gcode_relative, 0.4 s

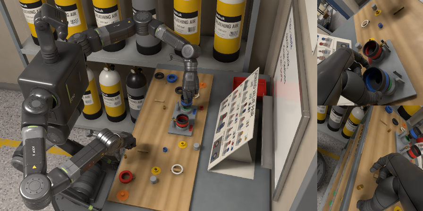R 327 -149 884, 0 0 -100, 21 98 0, 47, tips 15 4 124, 15 89 125, 6 44 74, -10 41 66, -22 39 59. L 547 177 934, 0 0 -100, -13 99 0, 35, tips 15 -11 124, 15 -78 125, 7 -44 66, -10 -40 58, -21 -40 53. Base. Camera 735 -979 2049, -19 68 -70, 97 23 -5

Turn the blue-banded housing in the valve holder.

T1 G91 G1 X-0.4 Y0.4 Z0.2 A0.0 B0.0 C0.0 S46.7
T2 G91 G1 X0.6 Y1.1 Z0.0 A0.3 B-0.4 C29.7 S20.1
T2 M100 (middle) 0.0 -1.0 -1.5
T2 M100 (ring) -0.9 -1.6 -1.4
